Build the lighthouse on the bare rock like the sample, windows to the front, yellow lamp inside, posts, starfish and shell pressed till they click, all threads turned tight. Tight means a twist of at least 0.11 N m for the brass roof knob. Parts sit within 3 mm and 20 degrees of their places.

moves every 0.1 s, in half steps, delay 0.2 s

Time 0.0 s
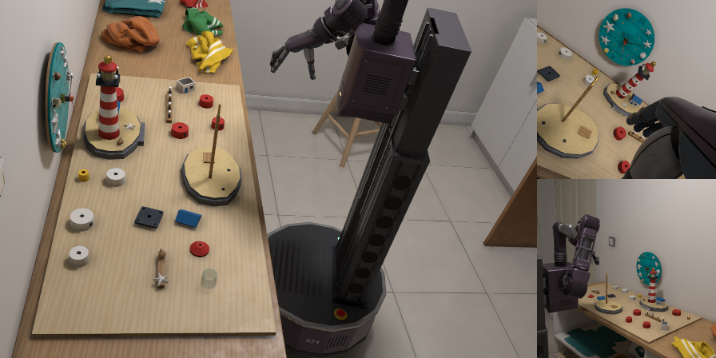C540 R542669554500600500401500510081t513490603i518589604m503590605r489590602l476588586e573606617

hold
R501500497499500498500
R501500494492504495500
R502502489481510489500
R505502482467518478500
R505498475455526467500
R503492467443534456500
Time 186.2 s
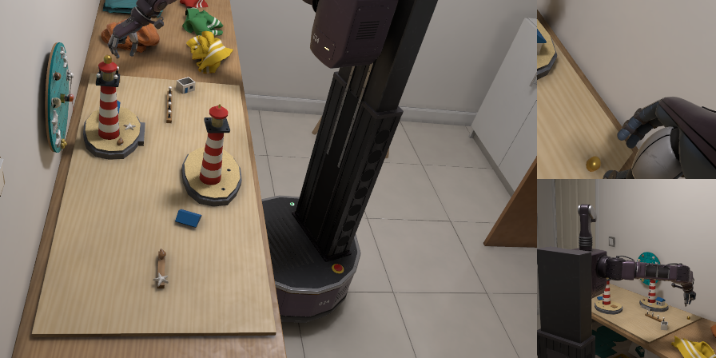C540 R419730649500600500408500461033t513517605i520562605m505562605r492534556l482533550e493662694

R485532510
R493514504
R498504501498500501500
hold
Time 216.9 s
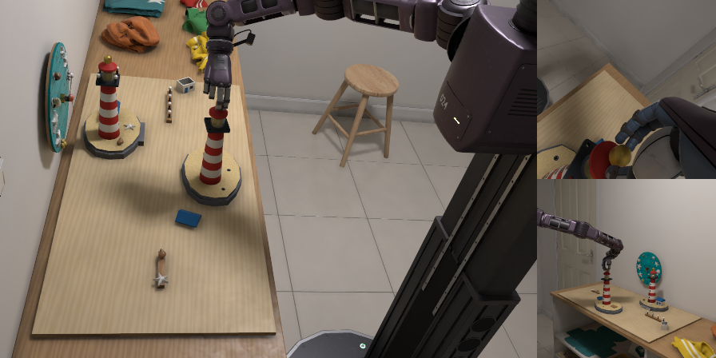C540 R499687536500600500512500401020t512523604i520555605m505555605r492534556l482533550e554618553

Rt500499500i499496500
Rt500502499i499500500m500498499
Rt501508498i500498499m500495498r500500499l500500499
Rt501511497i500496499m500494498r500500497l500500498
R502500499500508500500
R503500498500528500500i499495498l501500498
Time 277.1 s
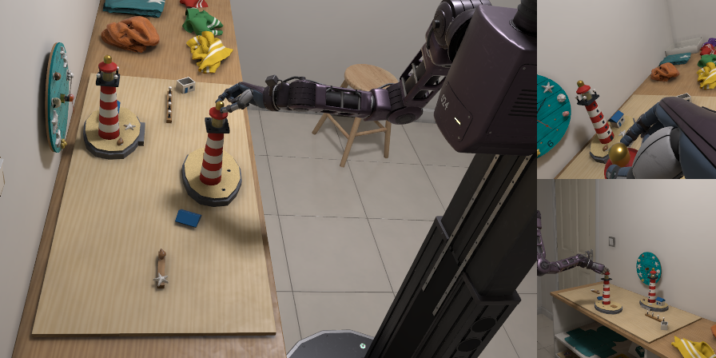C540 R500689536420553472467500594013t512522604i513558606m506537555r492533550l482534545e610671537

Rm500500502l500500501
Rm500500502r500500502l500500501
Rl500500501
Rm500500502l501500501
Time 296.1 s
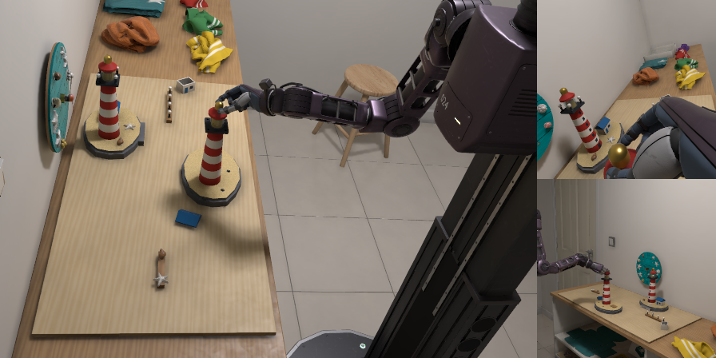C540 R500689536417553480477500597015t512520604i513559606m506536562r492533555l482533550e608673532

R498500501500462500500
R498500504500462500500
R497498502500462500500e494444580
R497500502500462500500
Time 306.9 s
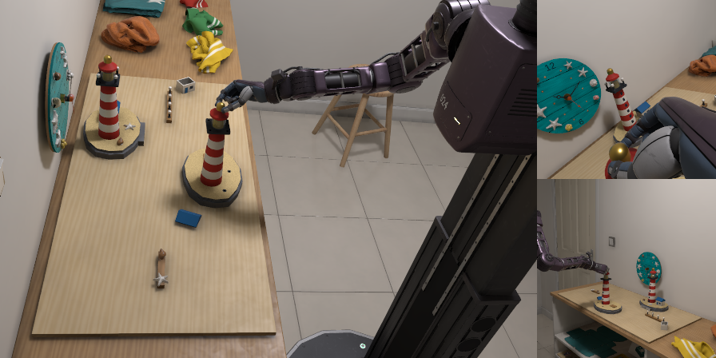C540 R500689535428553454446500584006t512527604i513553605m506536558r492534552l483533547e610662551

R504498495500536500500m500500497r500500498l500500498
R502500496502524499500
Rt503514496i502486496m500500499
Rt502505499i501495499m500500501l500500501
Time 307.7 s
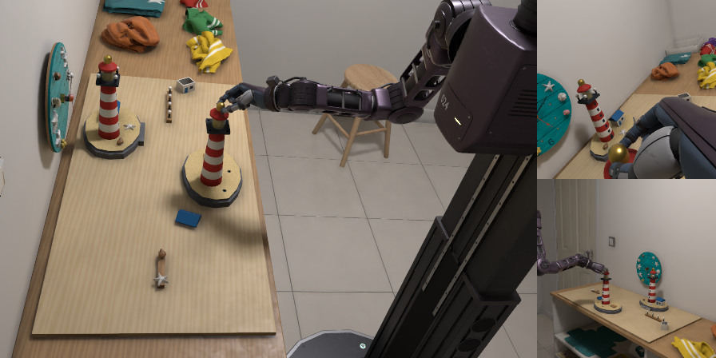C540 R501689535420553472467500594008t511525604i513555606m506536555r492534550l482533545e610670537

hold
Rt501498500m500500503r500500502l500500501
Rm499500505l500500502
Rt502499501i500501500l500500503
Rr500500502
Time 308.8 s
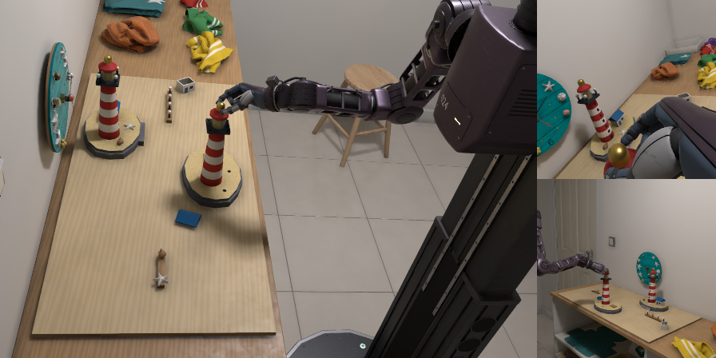C540 R501689535420553472467500594016t512519604i513559606m505536562r492534555l482533550e610670537

R498498497
Rt500505500i500494500
hold
Ri500494500
R501500497t500504500i500496500
Rt500504500i500498499
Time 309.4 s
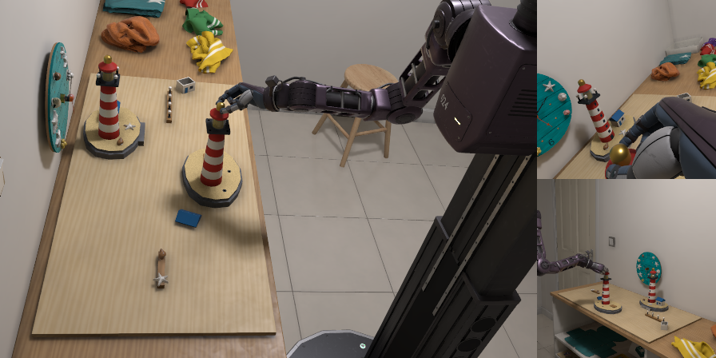C540 R500689535420553472467500594009t513524604i513554606m505536562r492534555l482533550e610670537

Rt500502499i500494498
Rt501509497i502487496m500500499r500500499l500500499
Rt501516494i503481493m500500497r500500497l500500498
R501500497500508500500t502518494i504480492
R503498493500522500500m500500497l500500498
R502498492501532502500m500500497r500500498l501500498
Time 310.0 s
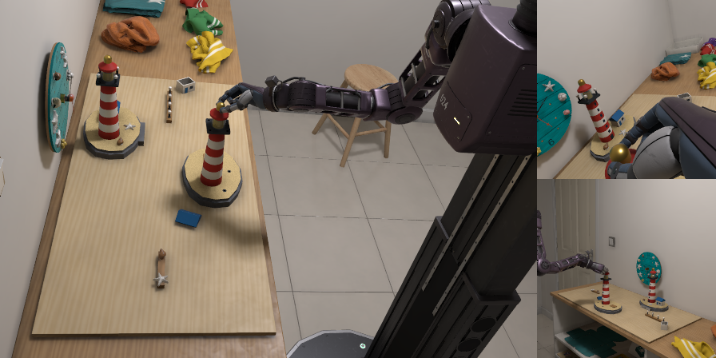C540 R500689535420553472467500594006t513525604i513552605m505536560r492534553l482533548e610671537

R500496493501536502500r500500498e480524429
R500496493501538502500i499480492m500500497r500500498l500500498
R498496494501538502500e468514440
R500496496501530502500t503516494m500500497r500500498l500500498e472506461
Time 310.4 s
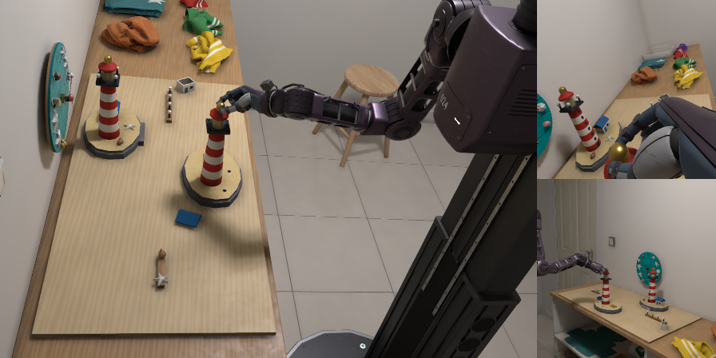C540 R501689535416553489487500599006t513526604i518552606m505536557r492533551l483533546e608675526

R502498496500518500500
Rt502508498i499490497m500500499
Rt499500500i500501500m500500502r500500501l500500501
Rt500498500i501503500m500500502
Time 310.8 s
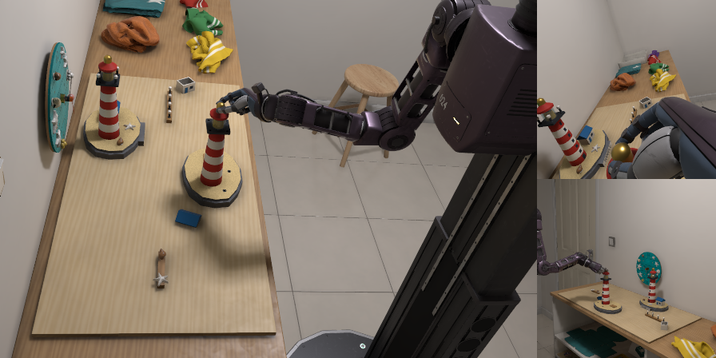C540 R500689534415553504505501600005t513526604i516551606m505536554r492533549l482533544e603677517

Rt500496500i501504500
Rt500495500i500506500m500500502r500500502l500500501
Rt500495500i497506499m500500504l500500502
Rt500498500i497503499m500500505l500500503
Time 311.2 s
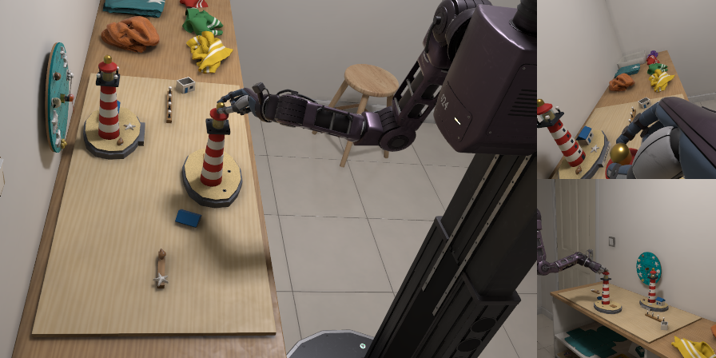C540 R501689534415553504505501600012t513522604i517556606m505536556r492533550l482533545e603677517

Ri497501500m500500504r500500502
R500498500502492499500m500500503l500500502
R501498502502478499500t500500501i499499500r500500502
R500500504500468500500r500500502l500500501
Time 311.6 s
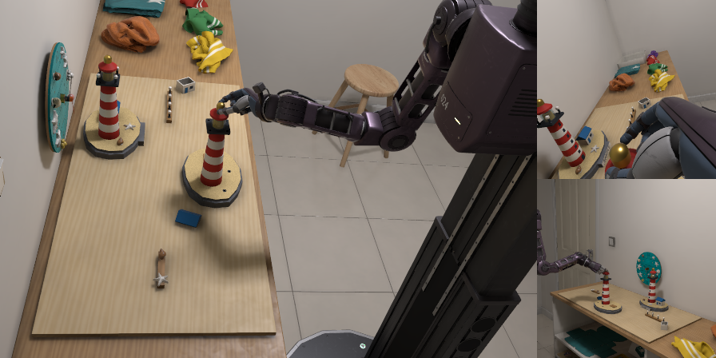C540 R501689534415553503504501600016t513520604i514560606m505536561r492533552l482533548e603677517

R500500504500462500500e526480574
R501500502500462500500r500501502l501500501
R500498500500462500500
R500498500500462500500
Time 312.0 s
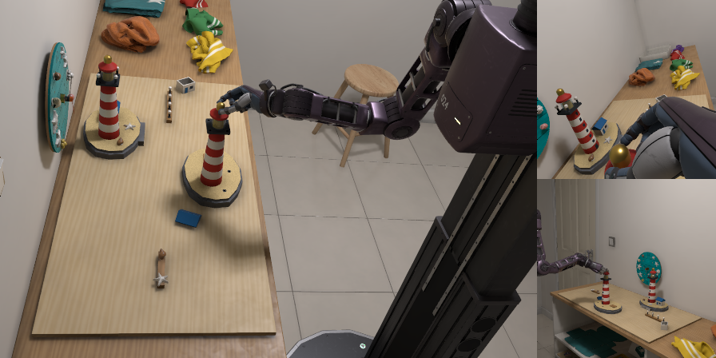C540 R500689535416553486483500599015t512520605i513559605m505536562r492533555l482533549e607675527

R499498503500462500500e511460579
R499500503500462500500
R498500504500462500500
R497500502500462500500
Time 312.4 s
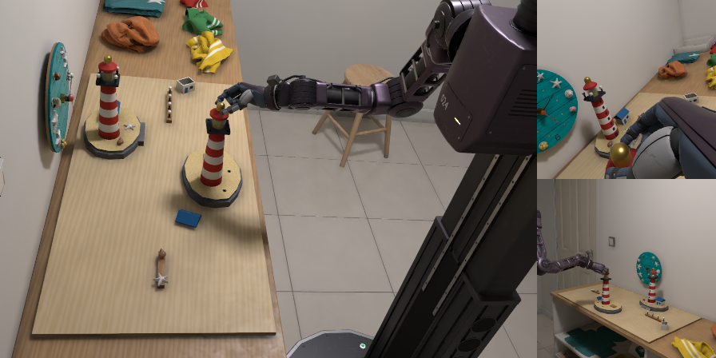C540 R501689535423553465458500591015t512520605i513559605m505536562r492534556l483533550e610668541

R497498502500462500500
R498500501500470500500
hold
hold
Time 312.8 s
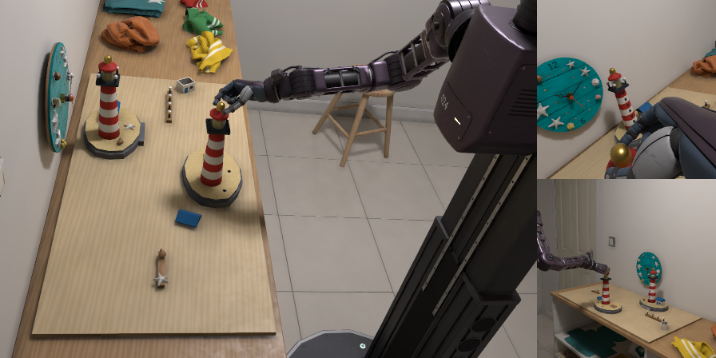C540 R500689535434553447437500578015t512520605i513559605m505536562r492534556l483533550e609659555

R501498497
R501498497500500500500
hold
R502500499
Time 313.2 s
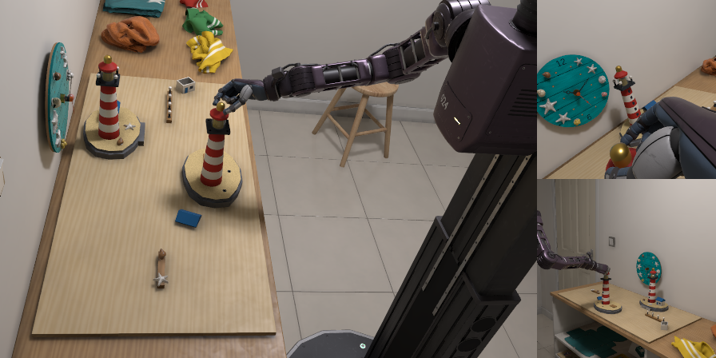C540 R500689535436553444434500575015t512520605i513559605m505536562r492534556l483533550e608655558

R503498501t500506500i499495500
hold
Rt500506500i500495500
Rt500503499
Rt501509497i502491497m500501499r500500499l500500499
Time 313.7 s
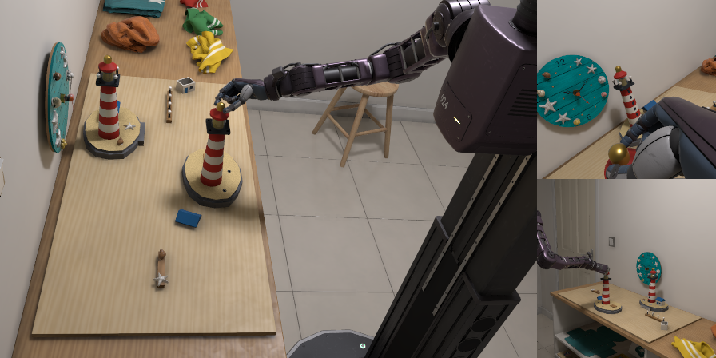C540 R501689535436553444434500575009t512524605i512555606m505536562r492534556l483533550e608655558

Rt502516494i503484494m500500497r500500497l500500498
R501500497500502500500t502519493i503481493
R501500494500514500500m500500497l500500498e504518481
R501498494500528500500i502483494m500500497r500500498l500500498
R503498493500536500500r499500498
R503500493500538500500m500500497r499500498l500500498
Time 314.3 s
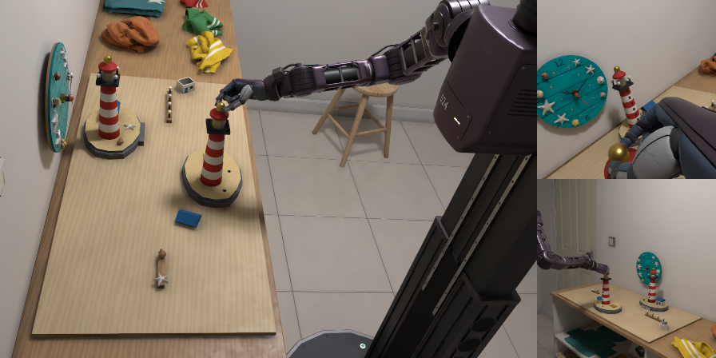C540 R501689535435553446436500577006t513526604i513553605m505536559r492534553l482533548e609656557

R503500493500538500500
R503500493500534500500i503482493m500500498r500500498l500501498
R502500496500524500500
Rt503512496i502486495m500500499
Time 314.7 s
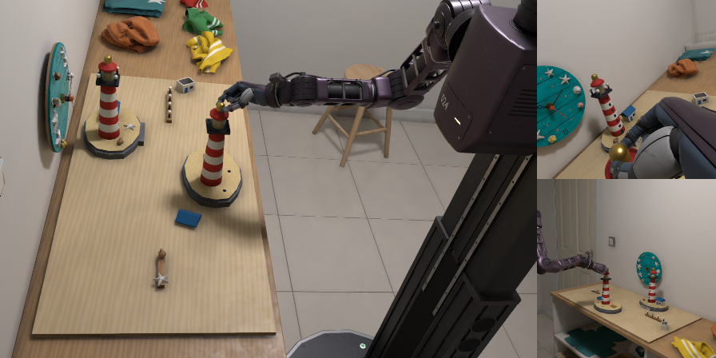C540 R501689535423553463457500590005t511527604i513554605m506537555r491534551l482533546e611667544

Rt501504499i501495499r500500501l500499500
Rt500499500i500501500m500500501l500499501
Rt500497500i500503500
Rt500496500i500504500
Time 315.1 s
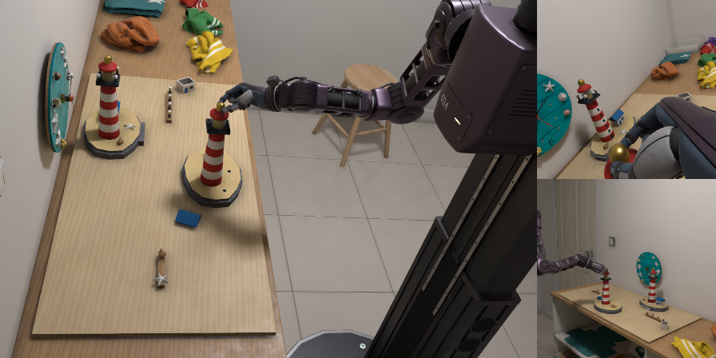C540 R501689535420553471467501594006t511527603i513554605m506536554r492534550l482534544e610670537

hold
Rm500500501r500500501l500500501
Rt501498501m500500504r500500502
Rt502498501m500500505l501499502
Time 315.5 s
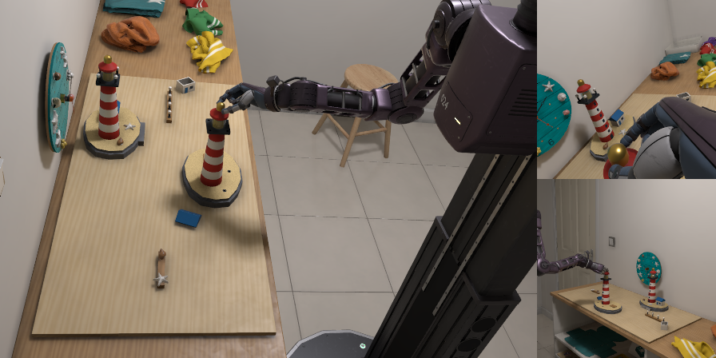C540 R501689535420553472467501594012t510523604i513558605m506536555r492534551l482533545e610670537

Rt502498501m500500505r500500502l501499502
Rm500500502r500500502l501499502
Rm500500502
Rt500499500r500500502l500500501
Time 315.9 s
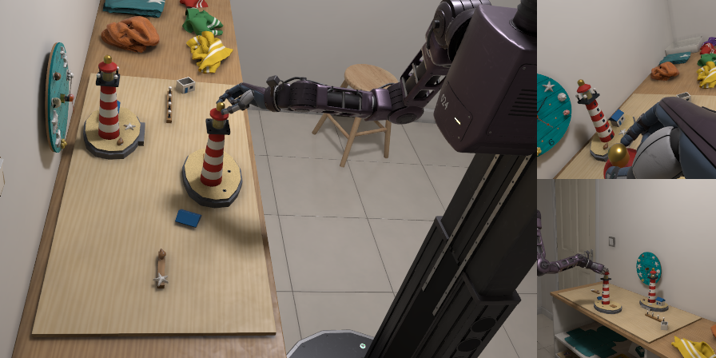C540 R501689535420553472467501594015t512520605i513559605m506536561r492534554l482532548e610670537

hold
R498500497
R496500498l500501501
R495500496
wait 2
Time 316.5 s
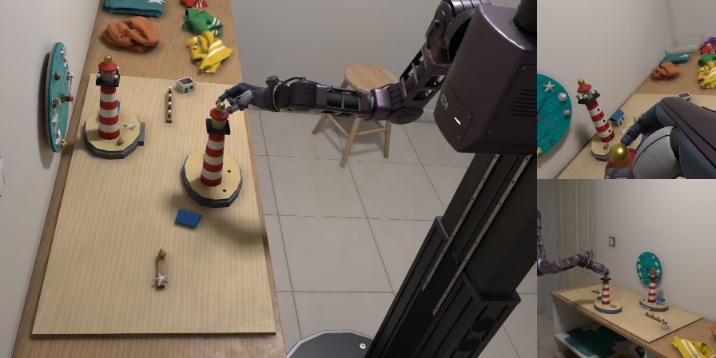C540 R500689535420553472467501594015t512519605i513559605m506536562r492534555l482533550e610670537

hold
R502500499
Rt500506500i500495500
hold
Rt500506500i500494500
Rt500502499i500497499
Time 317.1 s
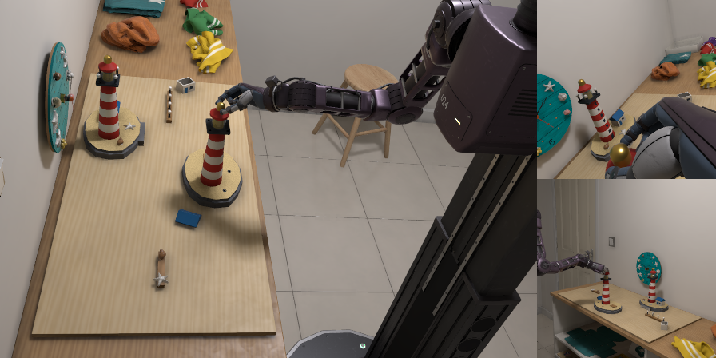C540 R500689535420553472467501594012t512522605i513556606m506536562r492534555l482533550e610670537

Rt501509497i501491497m500500499r500500499l500500499
Rt502516495i503484495m500500497r500500497l500500498
R501500497501502502500t502519493i503482493l501500498
R502500496501514502500m500500497l501501498
R501498494500528500500t502519494i503482493m500500497r500500498l501501498e487522451
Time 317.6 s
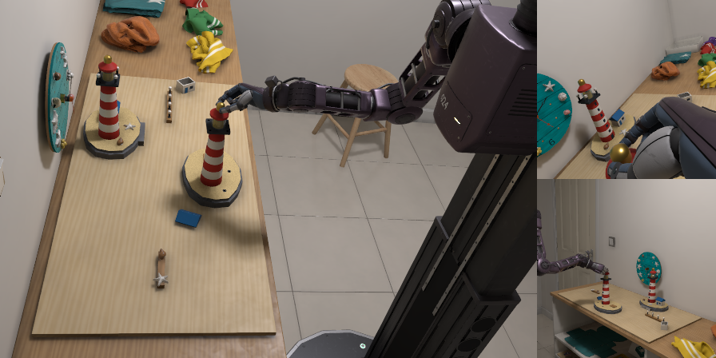C540 R500689535420553472467500594006t512526604i514552605m506536560r492534553l482533548e610671537

R501498494502536499500i503482493r500500498l500500498
R501500494502538499500m500500497r500500498l500500498
R501500494500538500500
R502500496500536500500m500500497r500500498l500500498e474510448
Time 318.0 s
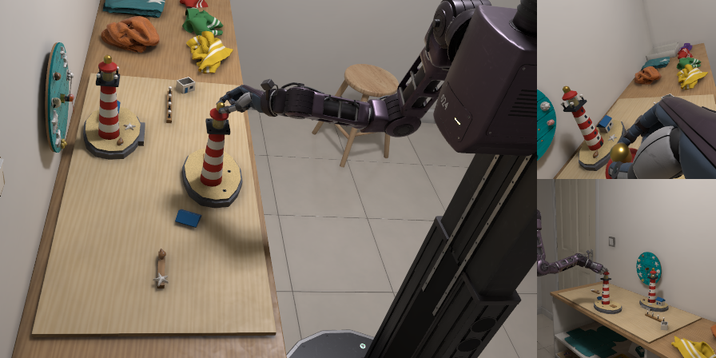C540 R500689534416553487484500599006t512526604i514553605m506536557r492534551l482534546e608674529

R505498497500524500500
Rt502513495i502487495l500500499
R506500498t501505499i501496499m500500501r500500501l500500501
Rt500499500i500501500
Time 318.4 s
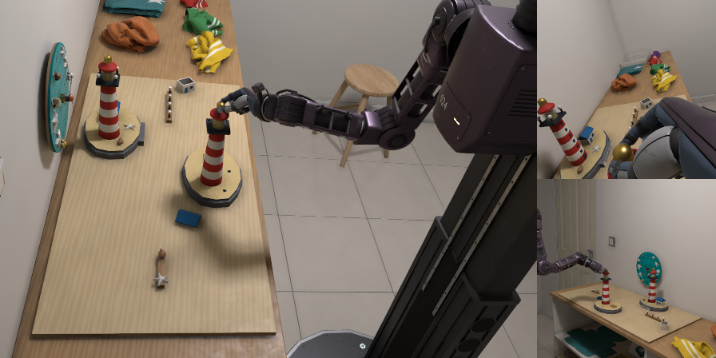C540 R500689534415553504504500600005t512527604i513552605m506536554r492533549l482534544e603676518

Rt500497500i500504500
Rt500496500i500505500
Rt500495500i500506500m500500504r500500502l500500501
Ri500504500m500500505l501499502
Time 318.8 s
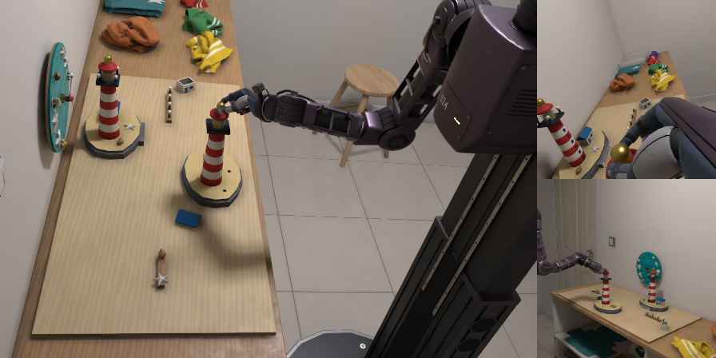C540 R500689535415553504504500600010t513523604i513555605m506536555r492533550l482534545e603677518

Rt500498500m500500505l501498503
R499498498500498500500m499500504r500500502
R500498500500486500500l500500502
R501500502500472500500r500500502
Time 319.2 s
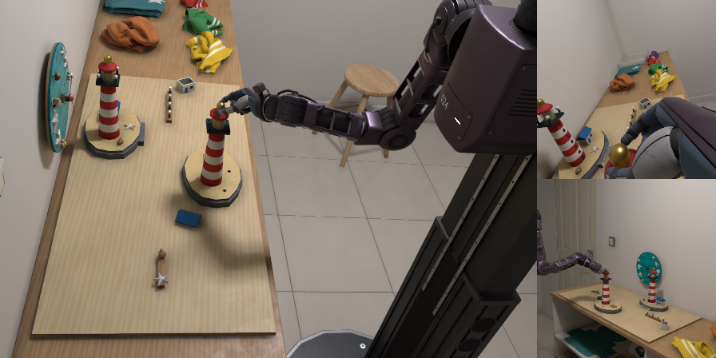C540 R500689535415553503504500600016t513520604i513560605m506536560r492533552l483532547e603677518

R502500503500464500500
R502500503500462500500r500500502l500500501e524478575
R499498503500462500500
R498498501500462500500
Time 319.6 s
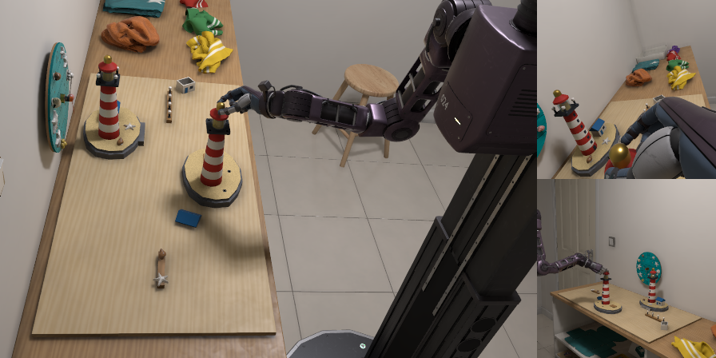C540 R500689535416553488486500599016t513519604i513560605m505536562r492533554l482532549e606675525

R498498501500464500500
R500498500500464500500
R499500503500462500500l500501500e502450577
R498500504500462500500
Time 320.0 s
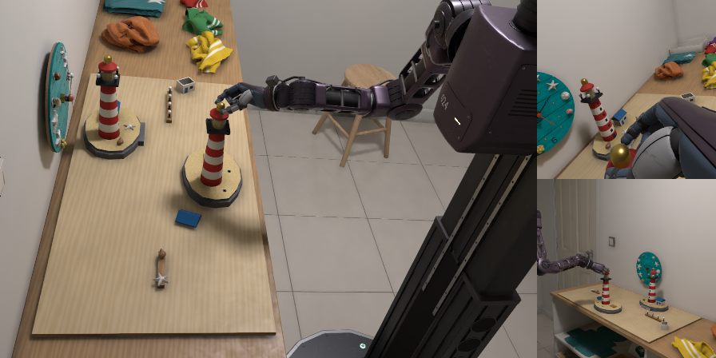C540 R500689535423553465459500591016t513519604i513560605m505536562r492533555l482532550e610667543

R497500502500462500500
R498500501500464500500
R500500500500476500500
R500498500
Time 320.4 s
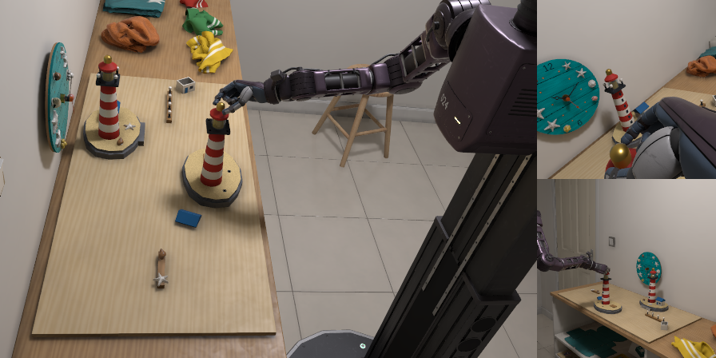C540 R500689535434553447437500578016t513519604i513560605m505536562r492533555l482533550e608657556

hold
hold
hold
R501500497
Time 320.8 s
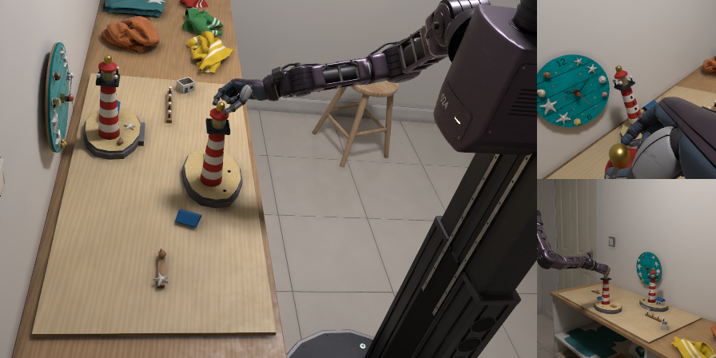C540 R500689535436553444434500575016t513519604i513560605m505536562r492533555l482533550e608655559

R500500496t500505500i499496500
hold
Rt500505500i500496500
Rt500504500i500495500
Rt500504500i500495500
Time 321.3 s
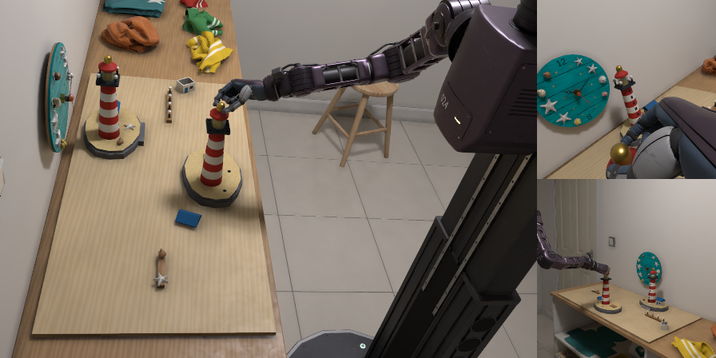C540 R500689535436553444434500575010t513523604i512557605m505536562r492533555l482533550e608655558

Rt500501500i500498500
Rt500507498i501493498r500501499
Rt501515495i502486495m500500498r500500498l500500498
R501500497500502500500t502519493i503482493m500500497r500500497
R502498496500514500500l501500498
R505498497500528500500t502518493i503482493m500500497r500500498l501501498e512540456
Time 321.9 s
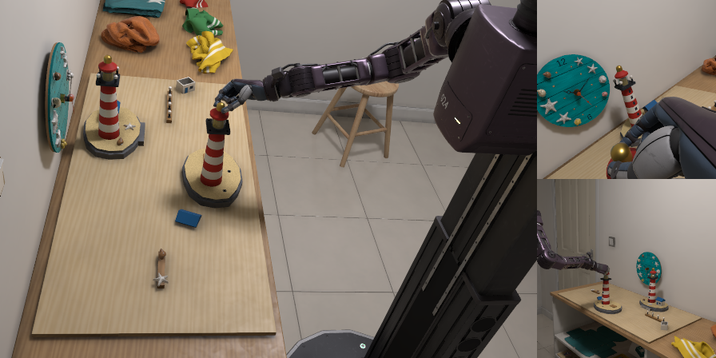C540 R500689535436553444434500575006t513527604i513554605m505536561r492534554l482533549e608655558

R505498497500536500500r500500498
R505498497500538500500m500500497r500500498l500500498
R507498496500540500500
R507498496500538500500m500500497r500500498l500500498
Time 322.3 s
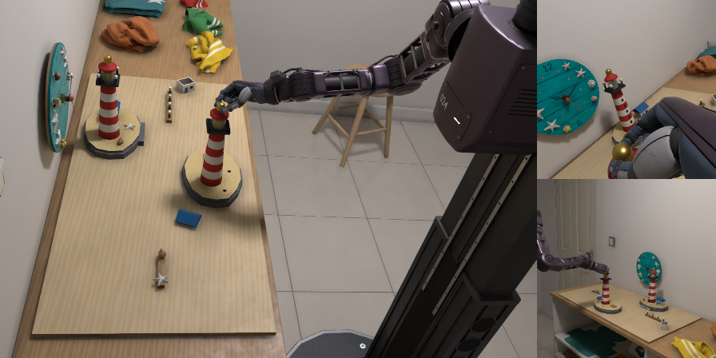C540 R500689534429553453445500584005t512528604i513553605m505536558r492534552l483534547e609661551

R506498498500526500500
Rt502513496i502486496
Rt501504499i501495499m500500501r500500501l500500501
Rt500499500i500501500
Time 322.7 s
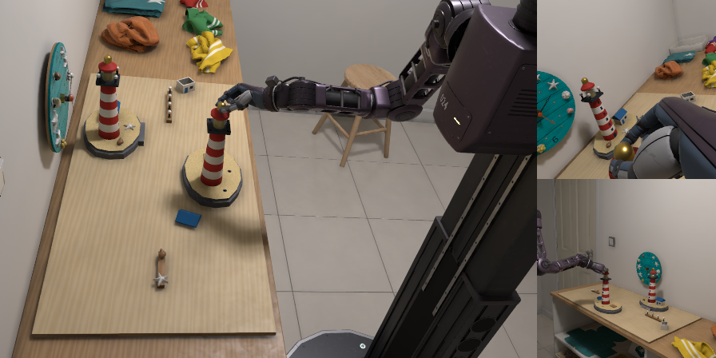C540 R500689534420553471466501594004t512528604i513553605m505536554r492533549l482534544e610670537

Rt500497500i500503500
Rt500497500i500504500m500500501
hold
Ri500501500
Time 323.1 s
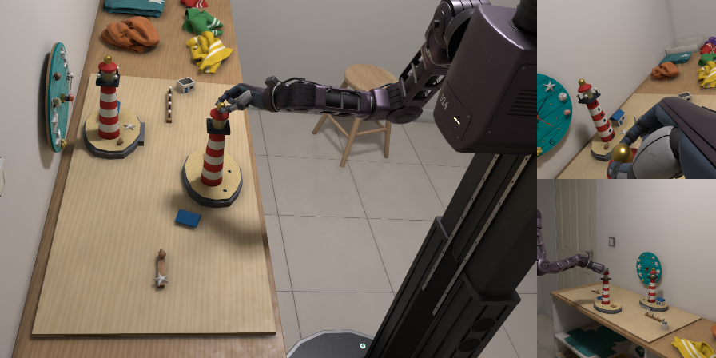C540 R500689535420553472467501594008t512525604i513555605m505536555r492533550l482534545e610670537

R498500497t500498500m500500502r500500501l500500501
Rt500497500i500501500m500500504r500500503l500499502
Rm500500505l500499502
Rr500501503l500499502
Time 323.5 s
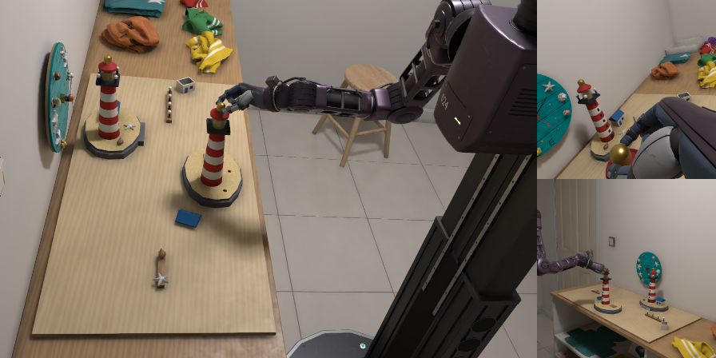C540 R500689535420553472467501594012t512522604i513558605m505536557r492533551l482534546e610670537

Rr500500502
Rm500501502l500500501
Rr499500501l500500502
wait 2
R502500499
Rt501504500i500495500
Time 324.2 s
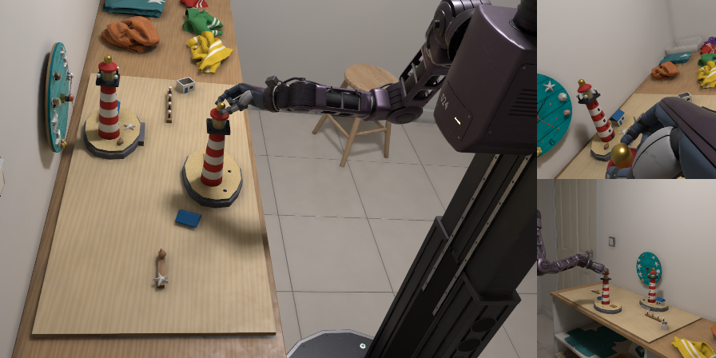C540 R500689534420553472467501594015t512520604i513559605m505537562r491534555l482533550e610670537

R502500499
Rt500504500i500495500
Rt500503500i500495500
Ri500499500
Rt500503499i500495498
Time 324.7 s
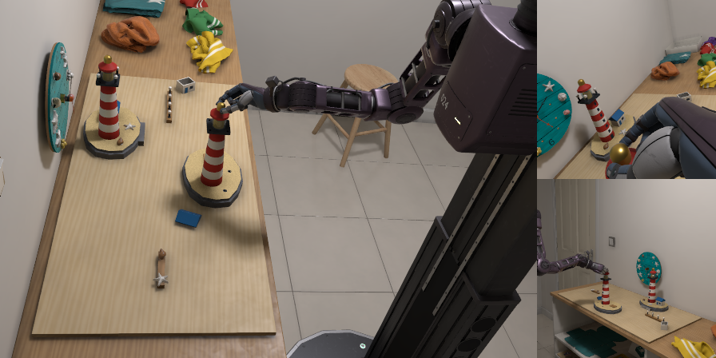C540 R501689535420553472467501594009t513524604i513554606m505537562r491534555l482533550e610670537

Rt501510497i502488496m500500498r500500498l501501498
Rt502517494i503481493m500500497
R501498497502502499500t501517494r500500497
R502498496500514500500t501518494i503482493m500500497l500500498
R503498493501526502500r500500498e490522452
R503498493501536502500m500500497r500500498l500500498
